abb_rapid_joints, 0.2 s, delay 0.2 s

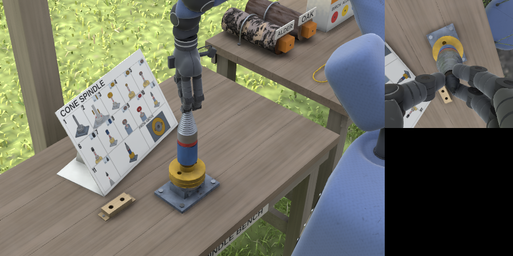R joints 132 29 -115 114 -72 34 18, 657 -96 333, -3 1 -100, -90 44 3, 8, tips 0 -16 175, 15 14 177, -15 15 177. Torso joints 571. Base. Camera -255 856 1297, 53 -57 -62, -73 -69 1
MoveAbsJ [132.5,28.9,-114.9,114.1,-72.2,33.8,18.4], vmax, fine, tool0;
g_MoveTo 7.8;
Set_thumb [0.0,-15.6,175.0];
Set_index [15.2,14.2,177.3];
Set_middle [-15.2,15.2,177.4];
Set_torso [570.9];
Set_base [0.0,0.0,0.0];

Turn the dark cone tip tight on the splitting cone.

MoveAbsJ [132.6,29.8,-114.7,115.0,-71.8,32.9,61.4], vmax, fine, tool0;
g_MoveTo 0.0;
Set_thumb [0.0,-0.5,168.3];
Set_index [15.2,-1.0,170.8];
Set_middle [-15.2,0.2,170.4];
